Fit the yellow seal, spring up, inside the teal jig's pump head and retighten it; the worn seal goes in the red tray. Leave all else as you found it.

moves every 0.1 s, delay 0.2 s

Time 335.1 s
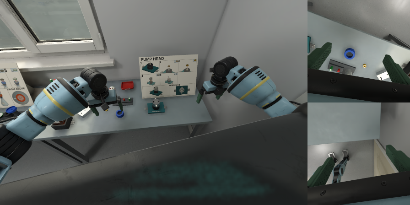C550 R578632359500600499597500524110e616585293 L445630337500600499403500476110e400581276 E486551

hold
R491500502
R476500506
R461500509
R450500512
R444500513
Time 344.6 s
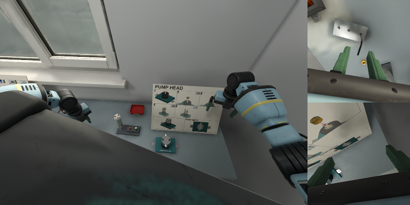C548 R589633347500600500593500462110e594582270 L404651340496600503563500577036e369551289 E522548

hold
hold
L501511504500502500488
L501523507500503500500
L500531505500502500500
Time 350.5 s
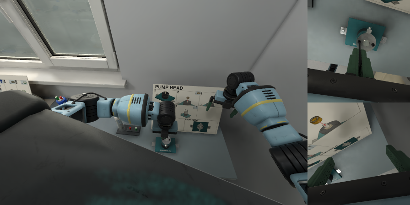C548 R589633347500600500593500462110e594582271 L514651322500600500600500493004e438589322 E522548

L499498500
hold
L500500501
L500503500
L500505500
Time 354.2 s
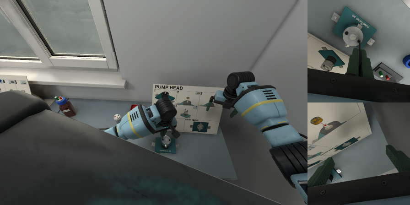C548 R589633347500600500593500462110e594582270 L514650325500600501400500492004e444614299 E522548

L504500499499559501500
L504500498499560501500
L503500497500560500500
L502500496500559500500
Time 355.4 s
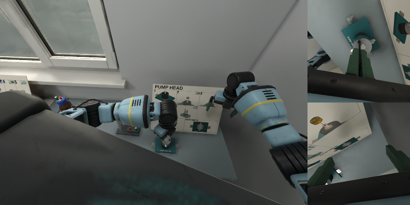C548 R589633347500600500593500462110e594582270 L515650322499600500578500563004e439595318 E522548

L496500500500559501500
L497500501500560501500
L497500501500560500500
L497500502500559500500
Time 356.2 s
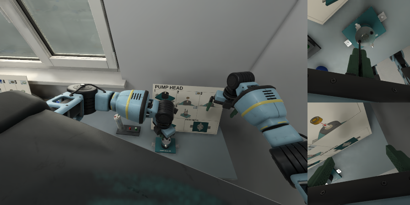C548 R589633347500600500593500462110e594582270 L512650322499600500552501415004e437582326 E522548

L500505500
hold
hold
hold
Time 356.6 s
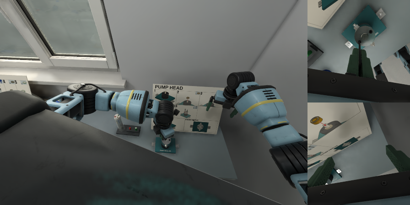C548 R589633347500600500593500462110e594582270 L512651322500600500548500412004e437581326 E522548

hold
L502501499500475500500
L503501498500451499500
L503501498500441499500
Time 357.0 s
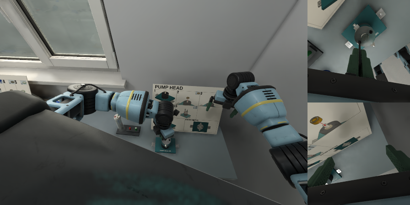C548 R589633347500600500593500462110e594582270 L512652322499600500551500414004e437581326 E522548

L504501499500440499500e501513493
L504501499500440499500
L504501500500440499500
L504501501500440499500
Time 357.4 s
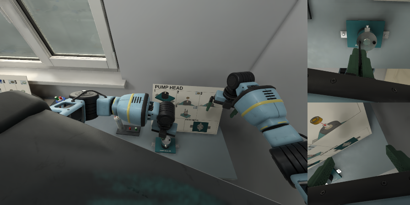C548 R589633347500600500593500462110e594582270 L514652321499600500600501494004e438588322 E522548

L504501502500440499500
L503501503500440499500
L502501504499440499500
L501501504499440500500
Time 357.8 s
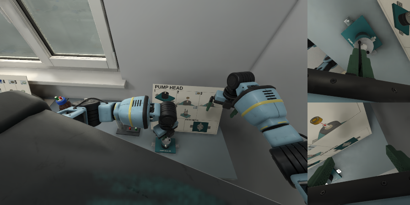C548 R589633347500600500593500462110e594582270 L515652322500600500576500565004e439594319 E522548

L500501504500440500500
L499501504500440500500
L498501504500441500500
L498501504500441500500e503514486
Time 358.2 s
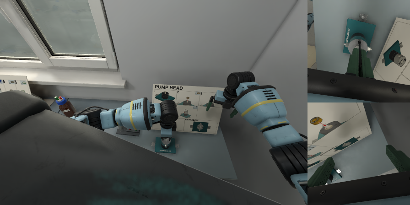C548 R589633347500600500593500462110e594582270 L516652323500600500497500600004e440601313 E522548

L497501503500440500500
L496501503500441500500
L495501502500441500500
L495501501500441499500
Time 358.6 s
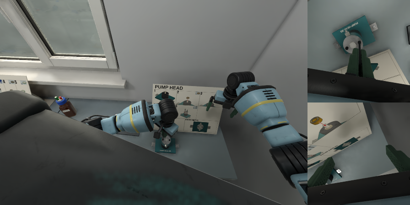C548 R589633347500600500593500462110e594582270 L515652325500600500421500561004e442607307 E522548

L495501500500441500500
L495501499500440500500
L495501498500440500500e511514476
L496501498499441500500e512513476
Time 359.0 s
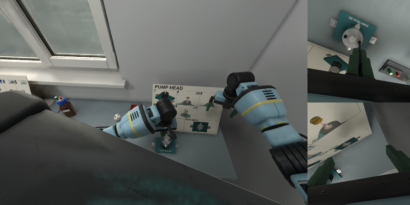C548 R589633347500600500593500462110e594582270 L514652325500600500402500478004e444615298 E522548

L496500497499446500500e514511476
L498497498500467500500
L499494500500494501500
L501494501500525501500
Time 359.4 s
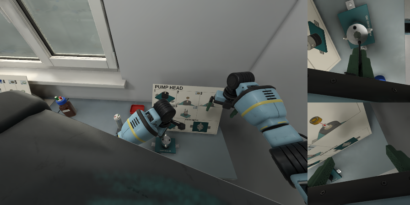C548 R589633347500600500593500462110e594582270 L512652324500600500449500414004e450621287 E522548

L502498502500549500500
L503500503500558500500
L504500502500559500500
L505499501499559500500
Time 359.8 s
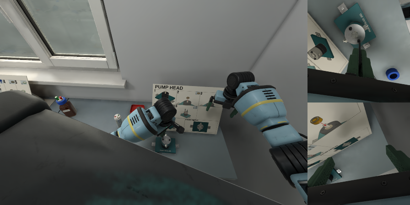C548 R589633347500600500593500462110e594582270 L513650325499600500416500445004e448619291 E522548

L504500500499560501500e490482526
L504500499500560500500e491481524
L504500498500559500500
L504499498500559500500
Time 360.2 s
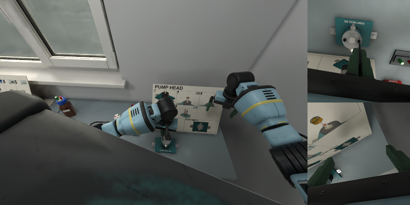C548 R589633347500600500593500462110e594582270 L514650325499600500409499540004e442610304 E522548

L502500497500559501500
L502500496500559501500
L501500496500559500500
L500500496499559500500
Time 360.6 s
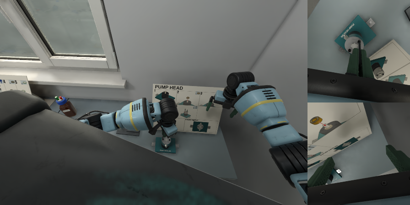C548 R589633347500600500593500462110e594582270 L516650324499600501463499593004e441604310 E522548

L499499497500560501500
L499499497500560501500
L498500497500559500500
L497500497500559500500
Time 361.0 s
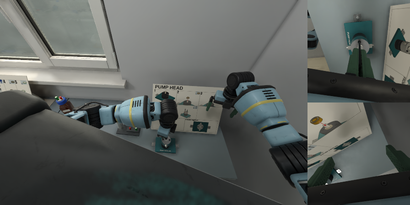C548 R589633347500600500593500462110e594582270 L516650323499600500548500588004e440597316 E522548

L497500498500559500500
L497500499500559501500
L496500500500560501500
L496500501500560500500
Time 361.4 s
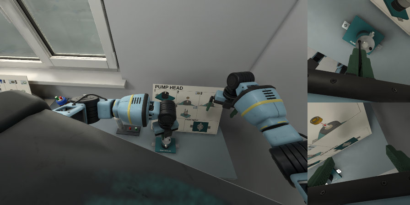C548 R589633347500600500593500462110e594582270 L514650322500600500598500519004e438591321 E522548

L496500501500559500500
L497500502500559501500
L498500503500556501500
L499501502500535500500
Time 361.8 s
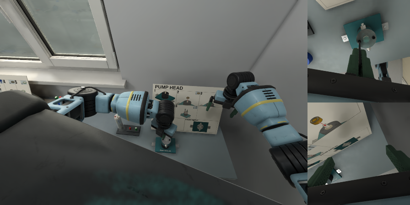C548 R589633347500600500593500462110e594582270 L513650322500600500577500436004e437584325 E522548

L499502501500513500500
L500504500
L500505500
hold
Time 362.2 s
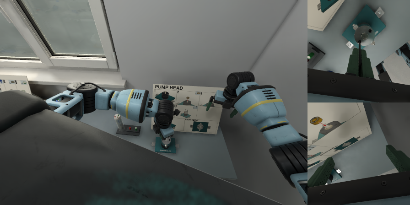C548 R589633347500600500593500462110e594582270 L512651323500600500543500410004e437580327 E522548

hold
L500501499
L500498499
hold
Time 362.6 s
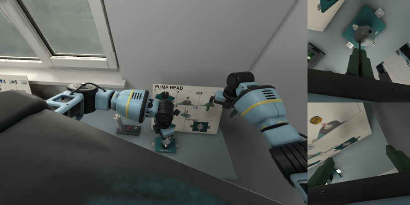C548 R589633347500600500593500462110e594582271 L512651323500600500543501410004e437581327 E522548

L500499500
L500503500
L500505500
L500504500
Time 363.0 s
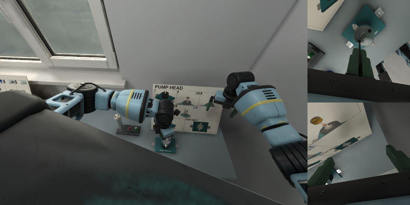C548 R589633347500600500593500462110e594582270 L512651322499600500543500410004e437580327 E522548

hold
hold
L501501499500475499500
L502501498500450499500
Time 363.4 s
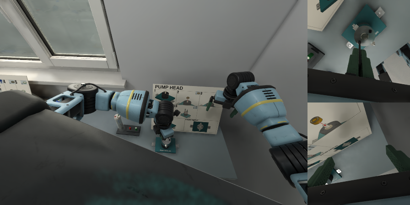C548 R589633347500600500593500462110e594582270 L512652323499600500543501410004e438581326 E522548

L503501498500441499500
L504501498500440500500
L504501499499439499500
L504501500500439499500e502514492
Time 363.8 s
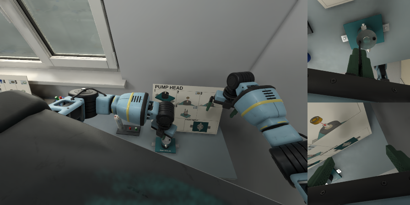C548 R589633347500600500593500462110e594582270 L513652322500600500590501457004e437585324 E522548

L504501501500440499500
L504501502500440499500
L503501503500440499500
L502501504500440499500
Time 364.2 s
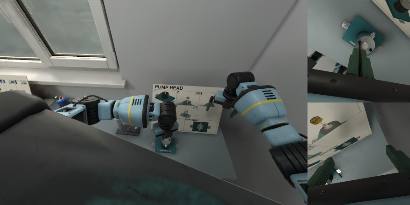C548 R589633347500600500593500462110e594582270 L515652321500600500590500544004e438592321 E522548

L501501504500440500500
L500501504499439500500
L499501504500440499500
L498501504500440500500
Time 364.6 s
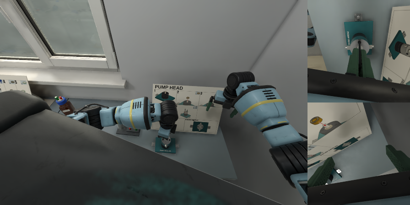C548 R589633347500600500593500462110e594582270 L516652323500600500523500597004e440599315 E522548

L498501504500440500500
L497501504500440500500e504514485
L496501503500440500500
L495501502500440499500
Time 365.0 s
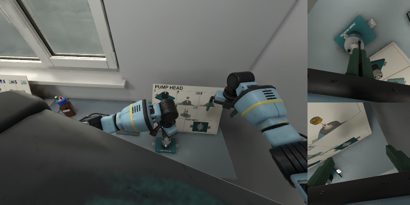C548 R589633347500600500593500462110e594582270 L516652325500600500438499579004e441606309 E522548

L495501501500440499500
L495501500500440500500
L495501499499440500500
L495501499499440500500e511515476
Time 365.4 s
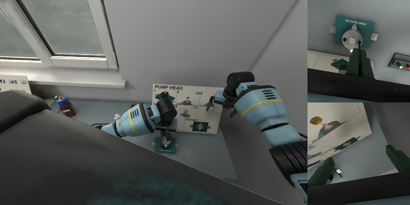C548 R589633347500600500593500462110e594582270 L514652325500600500400500501004e443613301 E522548

L496501498500440500500e513513476
L496500497500445500500
L497497498500467500500
L499494500500495501500
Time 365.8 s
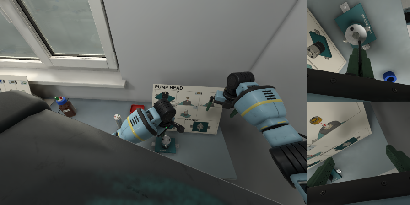C548 R589633347500600500593500462110e594582270 L512651324500600500443501418004e450621287 E522548

L501494501500525501500
L503497502500548500500
L504500503499558500500
L504500502499560500500
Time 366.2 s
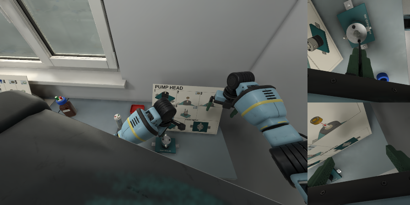C548 R589633347500600500593500462110e594582270 L513650325500600501431500428004e450620288 E522548

L504500501500559500500e488482527
L504500500500559500500e490482526
L504500499500559501500e493482523
L504500498500559501500
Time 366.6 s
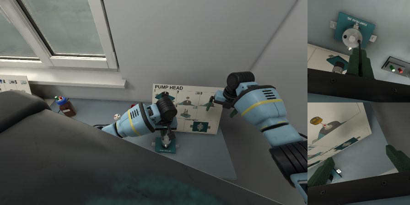C548 R589633347500600500593500462110e594582270 L514650325500600500400500508004e444614300 E522548

L504499498500560500500
L503500497499560500500
L502500496500559500500
L501499496500559500500
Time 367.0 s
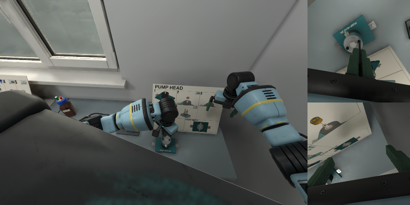C548 R589633347500600500593500462110e594582270 L516650325499600500444499583004e442606309 E522548

L500500496500559501500
L499500497500559501500
L499500496500559500500
L498499497500560500500
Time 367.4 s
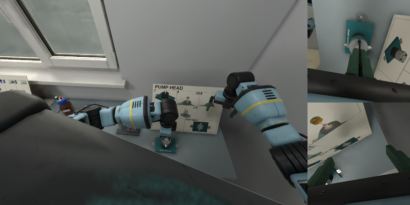C548 R589633347500600500593500462110e594582270 L516650323499600500528500596004e440599315 E522548

L497500497500560501500
L497500498500559501500
L496500499500559500500
L496500500500559500500
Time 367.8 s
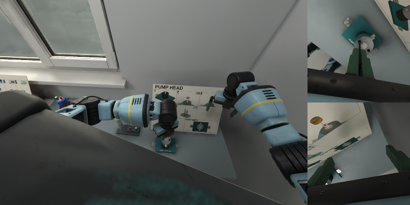C548 R589633347500600500593500462110e594582270 L515650321499600500592501539004e439592320 E522548

L496500501500560501500
L496500502500560501500
L497499502500559500500
L497500502500555500500
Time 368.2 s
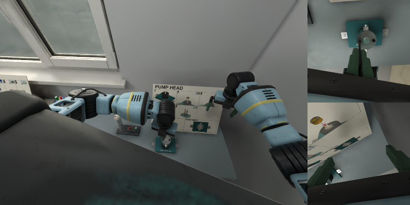C548 R589633347500600500593500462110e594582270 L513650322499600500589501453004e438586324 E522548

L498501502500535501500
L500503501500513500500
L501504500
L500505500500500500500
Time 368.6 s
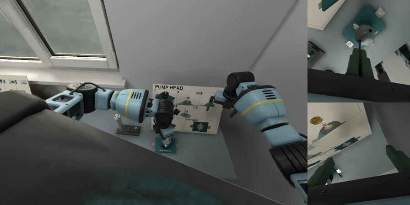C548 R589633347500600500593500462110e594582270 L512650323499600500544500410004e437580327 E522548

L500504500
hold
hold
hold
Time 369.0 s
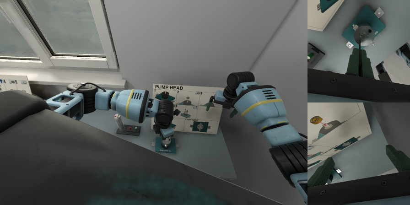C548 R589633347500600500593500462110e594582271 L512651323500600500543500410004e437581327 E522548

L500496500
L500488500
L500482501
L499485500
L500494500
